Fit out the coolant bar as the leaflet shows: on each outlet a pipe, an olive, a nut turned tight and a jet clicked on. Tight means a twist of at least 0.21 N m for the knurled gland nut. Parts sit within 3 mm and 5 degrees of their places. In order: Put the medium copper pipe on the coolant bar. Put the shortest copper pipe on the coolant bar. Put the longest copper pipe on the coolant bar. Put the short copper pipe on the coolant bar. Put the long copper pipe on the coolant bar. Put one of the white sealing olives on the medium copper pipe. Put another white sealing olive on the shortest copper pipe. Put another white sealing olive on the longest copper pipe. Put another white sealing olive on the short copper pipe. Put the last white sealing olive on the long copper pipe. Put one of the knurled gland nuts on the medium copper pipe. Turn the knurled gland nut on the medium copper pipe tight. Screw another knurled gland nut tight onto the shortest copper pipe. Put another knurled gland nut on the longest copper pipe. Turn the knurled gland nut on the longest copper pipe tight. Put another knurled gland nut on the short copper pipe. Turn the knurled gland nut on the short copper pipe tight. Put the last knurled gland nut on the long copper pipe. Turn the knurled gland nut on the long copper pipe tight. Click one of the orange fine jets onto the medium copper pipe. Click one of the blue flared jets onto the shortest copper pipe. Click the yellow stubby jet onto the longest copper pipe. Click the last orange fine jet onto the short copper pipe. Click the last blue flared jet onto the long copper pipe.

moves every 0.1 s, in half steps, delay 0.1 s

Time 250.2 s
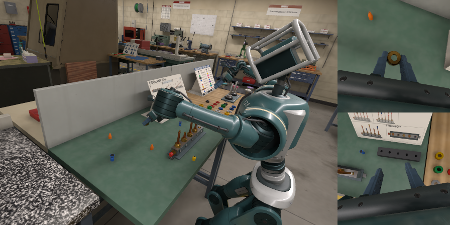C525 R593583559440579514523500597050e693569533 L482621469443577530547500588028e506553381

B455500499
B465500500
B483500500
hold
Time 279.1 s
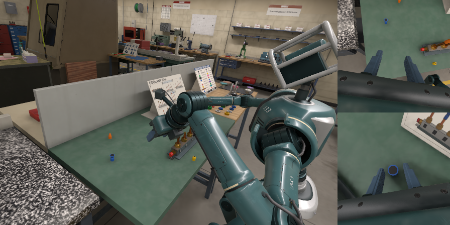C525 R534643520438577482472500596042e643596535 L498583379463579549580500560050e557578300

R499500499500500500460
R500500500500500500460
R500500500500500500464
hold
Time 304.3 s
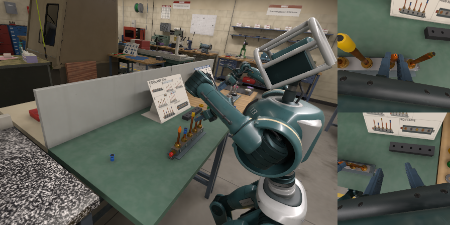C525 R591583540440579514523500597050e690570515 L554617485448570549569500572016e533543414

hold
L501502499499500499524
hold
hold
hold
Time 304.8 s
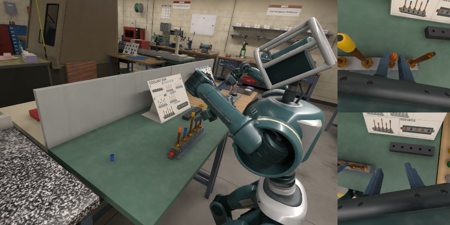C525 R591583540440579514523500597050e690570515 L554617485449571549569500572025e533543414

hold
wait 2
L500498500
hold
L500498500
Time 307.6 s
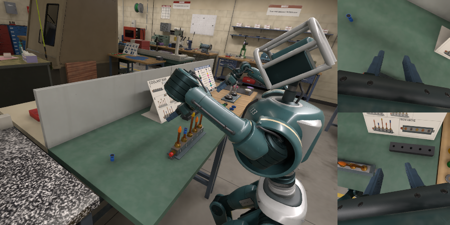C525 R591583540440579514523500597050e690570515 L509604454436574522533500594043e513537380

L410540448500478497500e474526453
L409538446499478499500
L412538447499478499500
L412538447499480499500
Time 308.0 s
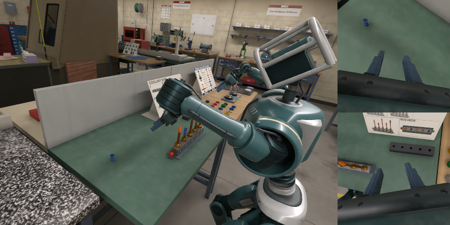C525 R591583540440579514523500597050e690570514 L491613443435575511517500599043e508542370

L412538447500480497500
L410538448501480499500e489524466
L412540447500482500500e490526470
L413540448500484500500e492526474
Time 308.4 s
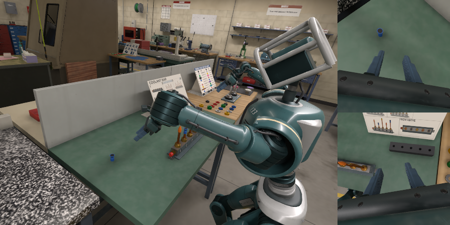C525 R591583540440579514523500597050e690570514 L472621431435576502502500600043e505548362

L414544449500484497500e489538474
L427546457499486499500e488550479
L449548468500488500500
L473538484
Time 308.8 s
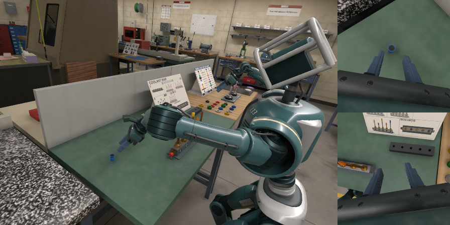C525 R591583540440579514523500597050e690570515 L455631421436577494491501600043e503556357

L489518494
L499504499500498500500
hold
hold
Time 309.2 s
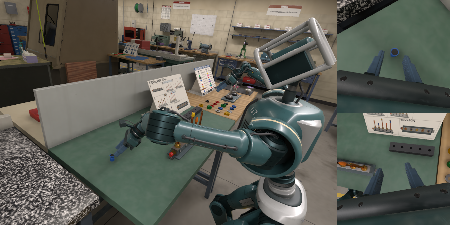C525 R591583540440579514523500597050e690570515 L453634420436577493489500599043e502560357

L487518501
L475534503
L473544501
L479538501
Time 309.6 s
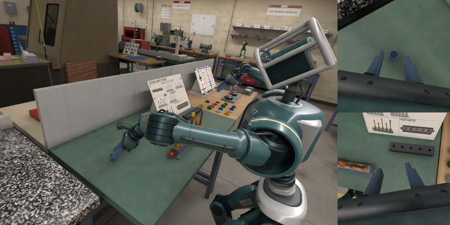C525 R591583540440579514523500597050e690570515 L450639420436577493489500599043e501562358

L489522500
hold
L500500500
hold
L500500500500500500460
L500500500500500500460
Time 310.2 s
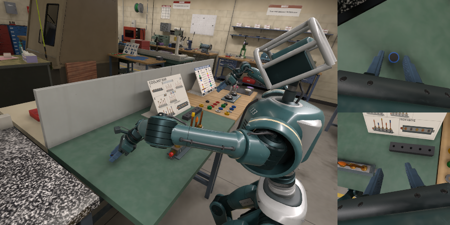C525 R591583540440579514523500597050e690570515 L448643420436577493489500599043e501566360

L500500500500500500461
hold
hold
hold
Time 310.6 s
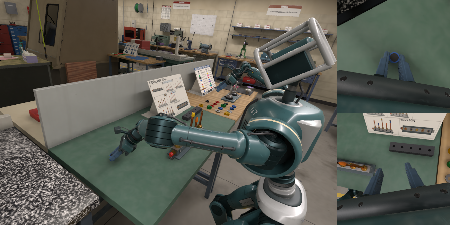C525 R591583540440579514523500597050e690570515 L448643420436577493489500599020e501566360

L501494501
L511470509500504500500
L524444522500508500500
L543432542500516500500e506458500
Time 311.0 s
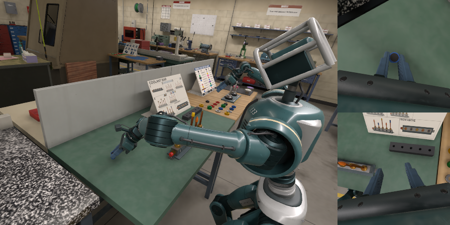C525 R591583540440579514523500597050e690570515 L449639422436577494491500600020e501564359

L560434559500526500500e507456507
L571438567500532500500e508460511
L574440570500532500500
L574440570500534500500
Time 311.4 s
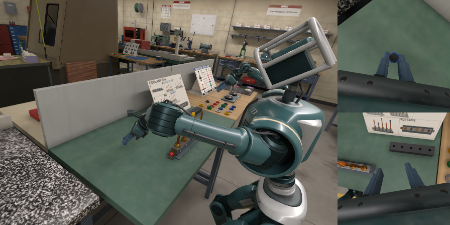C525 R591583540440579514523500597050e690570515 L462625434436576506510500600020e503556360

L575440572500538500500
L577442570500538500500e511466517
L578446569499538499500e512466521
L580450567500540500500e512470521
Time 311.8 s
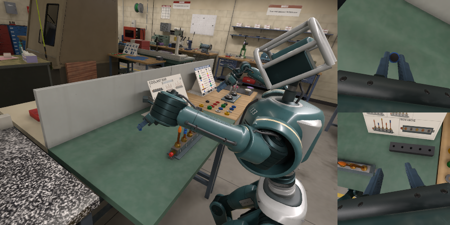C525 R591583540440579514523500597050e690570515 L478613449440576523536500593020e505549364

L585456565500540500500e511476520
L588462562500540500500e511480523
L591466559500540500500e512482527
L595474558500540500500e512484530
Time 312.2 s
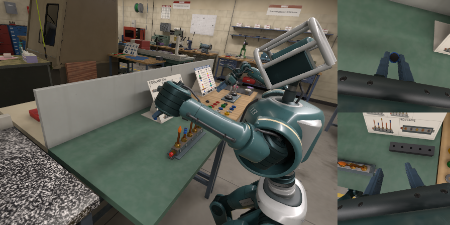C525 R591583540440579514523500597050e690570515 L496604463449577539561501579020e507544369

L598480555500538500500e512488533
L603486551501540499500e512492536
L605492548501540499500e514494537
L608496548500538500500e515496544
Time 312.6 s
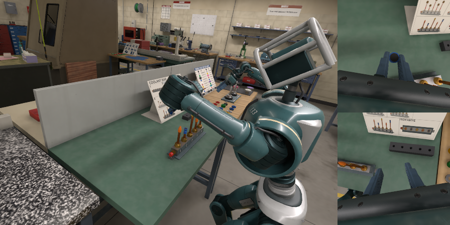C525 R591583540440579514523500597050e690570515 L517600474463577552582500558020e510541376

L613498547500538500500e518498550
L611500545500538500500e521502553
L611502542500536500500e525502554
L610502544499532499500e529504558
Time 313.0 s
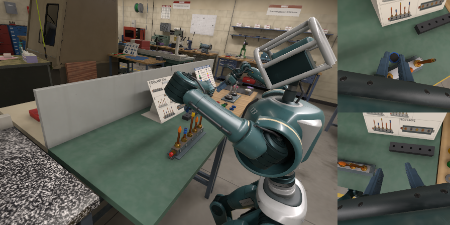C525 R591583540440579514523500597050e690570515 L541600484478577560594501533020e514540386

L607500541500530497500e533502557
L593500535501526499500
L570500526501518501500
L538500516500510500500
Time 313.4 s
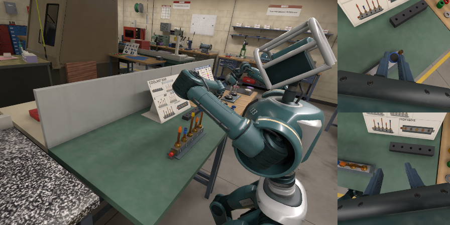C525 R591583540440579514523500597050e690570515 L562600492491577563599500514020e520540398

L513500504
L500500500
hold
L499500501
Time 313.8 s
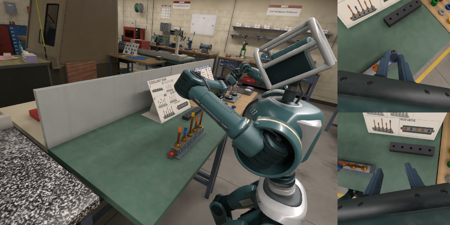C525 R591583540440579514523500597050e690570515 L565600494493577564599500511020e522541401

L498504510
L498506521
L500508525
L498508524
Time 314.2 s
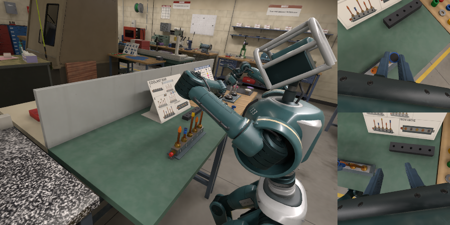C525 R591583540440579514523500597050e690570515 L564600497493577564599500511020e523542403

L500508517
L498506510
L500508506
L500510503
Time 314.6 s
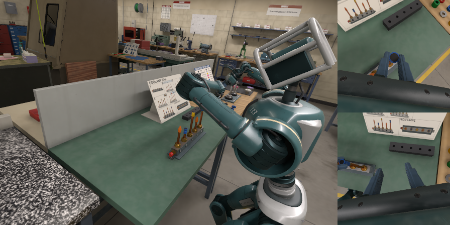C525 R591583540440579514523500597050e690570515 L564602500493577564599500511020e524544405

L500512500
L500516500500500500500
L500522500
L500528497
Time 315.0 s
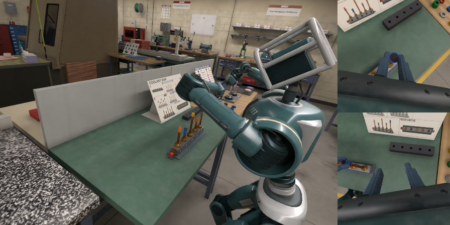C525 R591583539440579514523500597050e690570515 L564604500493576565599500511020e524545406

L500532497
L500530500
L499520499
L499510499
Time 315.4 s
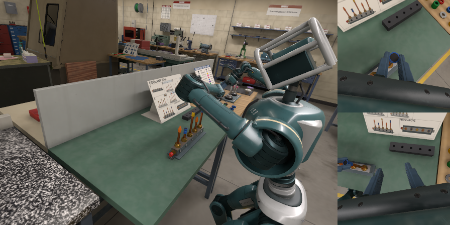C525 R591583539440579514523500597050e690570515 L564605500493575566599500511020e523546406

L499506499
hold
hold
L500504500497500500530
hold
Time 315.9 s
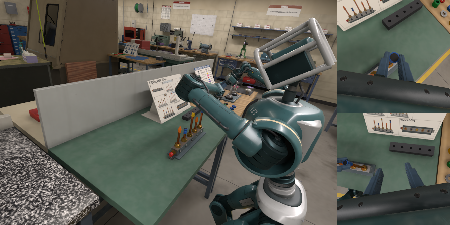C525 R591583539440579514523500597050e690571515 L564605500493576564599500511020e523546406

hold
hold
hold
hold
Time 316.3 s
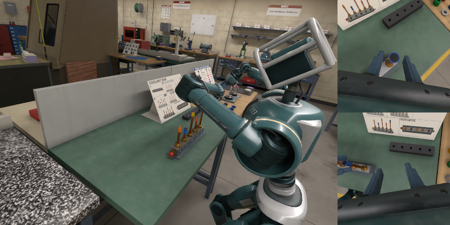C525 R591583540440579514523500597050e690570515 L564605500493577564599500511048e524546406

L499498496
L499478476e495476480
L496456453
L482444433500496500500
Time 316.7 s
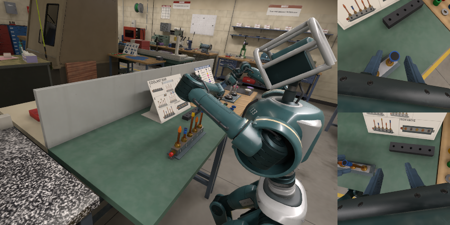C525 R591583540440579514523500597050e690570515 L564604498493577564599500511050e523544405

L466442422500492500500
L450446415500490500500
L442454412500490500500e465476401
L436464411499490499500e469482396
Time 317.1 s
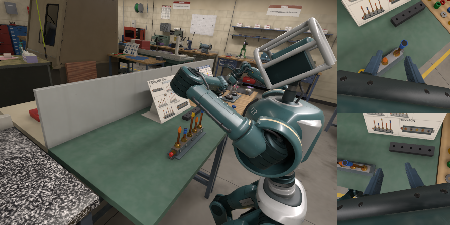C525 R591583540440579514523500597050e690570515 L558592482490577564599500515050e517536389

L435470410497490500500
L435476410497488500500
L433482409499488499500
L432488407499486499500
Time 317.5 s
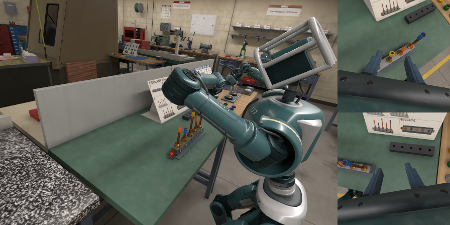C525 R591583540440579514523500597050e690570514 L545585463485577562597500523050e511534366

L430494406497486500500e496522384
L430498406497486500500e504528384
L433500406497486500500e509538386
L432502404497486500500e516546387
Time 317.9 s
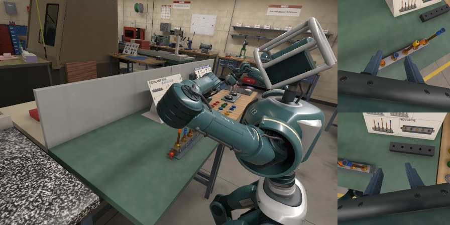C525 R591583540440579514523500597050e690570515 L531583444480577560595500532050e510540342

L430502406497486500500e524550390
L430502406499486499500e532556396
L432502407499488499500
L433502406497488500500
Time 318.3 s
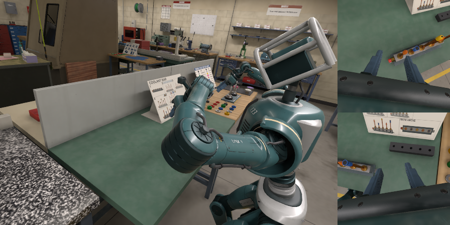C525 R591583540440579514523500597050e690570515 L517583424474578557591500541050e515550319

L433502406497486500500
L433500406499486499500
L432500407500488500500
L432500407499488501500
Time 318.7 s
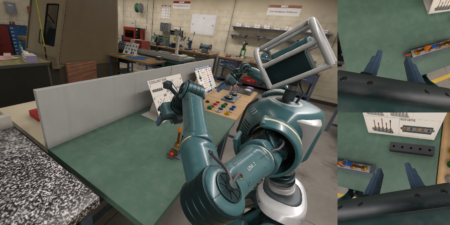C525 R591583540440579514523500597050e690570514 L503583404470578554587499549050e526564302

L433500406497488500500
L435500407499490499500
L436500411499490499500e536534479
L446500424499492501500e524526485
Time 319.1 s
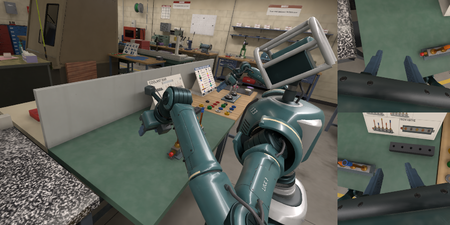C525 R591583540440579514523500597050e690570514 L489583384466579552583499556050e536573293

L458498443499494501500e516516490
L476500467e509506494
Le500504503
hold
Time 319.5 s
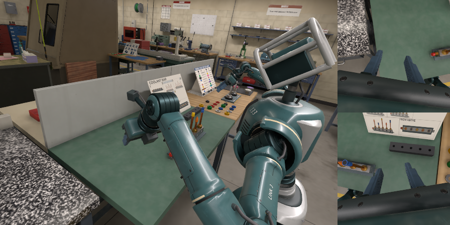C525 R591583540440579514523500597050e690571515 L480583371464579550581500559050e540577291

hold
hold
hold
hold
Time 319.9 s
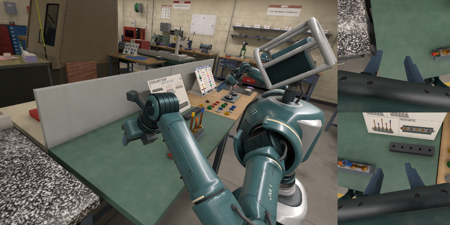C525 R591583540440579514523500597050e690570515 L480583371463579549580500559050e540577291

hold
hold
hold
hold
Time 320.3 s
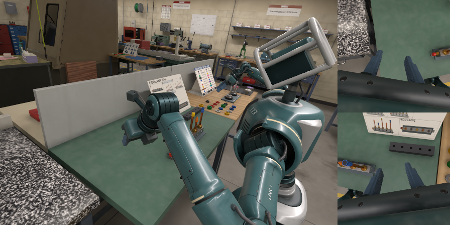C525 R591583540440579514523500597050e690570515 L480583371463579549580500559050e540577291

hold
hold
hold
hold
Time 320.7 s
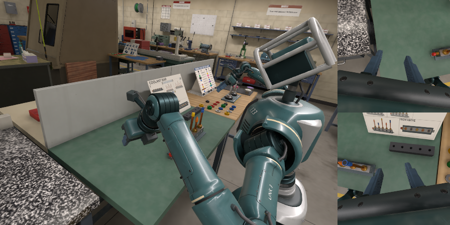C525 R591583540440579514523500597050e690570515 L480583371463579549580500559050e540577291

done
